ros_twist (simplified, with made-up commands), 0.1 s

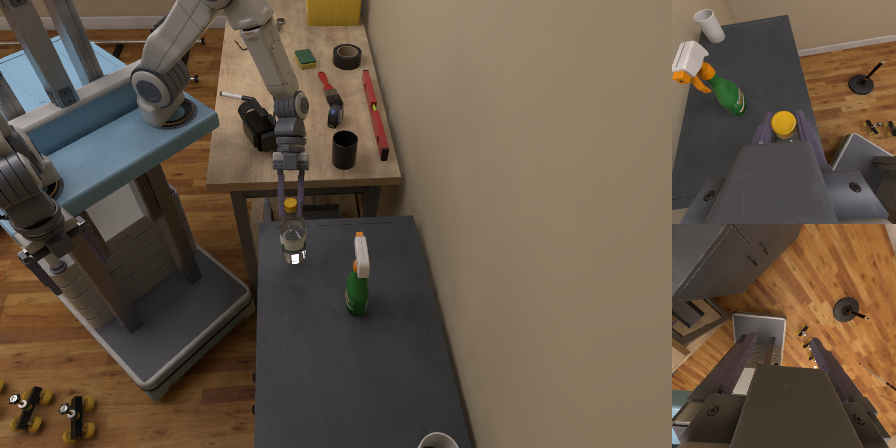R 564 -230 293, 0 0 -100, 0 -100 0, 80. L 697 187 199, 46 -54 -70, -76 -65 0, 31. Camera 1192 -285 1015, -38 49 -78, 77 64 4

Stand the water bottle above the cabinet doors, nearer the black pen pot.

right_twist: {linear: {x: 0.000, y: 0.000, z: 0.000}, angular: {x: 0.00, y: 0.00, z: 0.00}}
right_gripper: {position: 0.080}
left_twist: {linear: {x: 0.005, y: 0.002, z: -0.016}, angular: {x: 0.00, y: 0.00, z: 0.00}}
left_gripper: {position: 0.000}
